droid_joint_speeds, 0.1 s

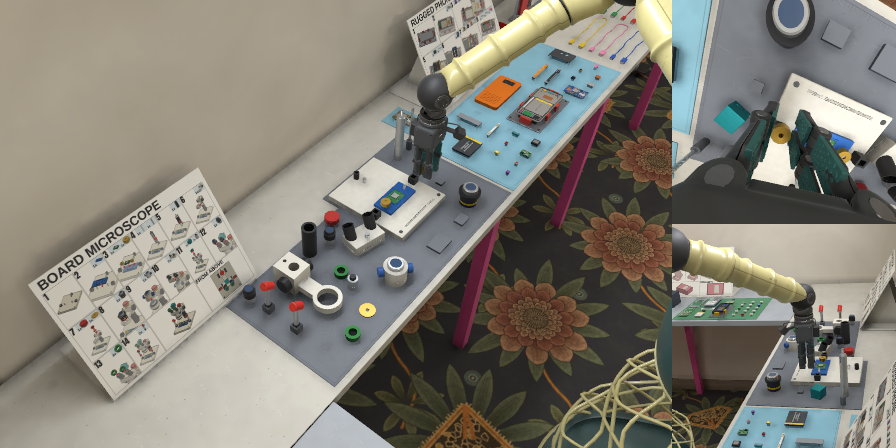R joints 135 55 22 103 -70 -59 -131, 693 -479 90, -1 0 -100, 37 93 0, 25. Torso joints 579. Camera 677 794 1204, 13 -67 -73, -98 -20 0

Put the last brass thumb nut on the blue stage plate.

[-0.18, -0.19, 0.14, -0.14, 0.09, 0.07, -0.15, 0.86, 0.000]
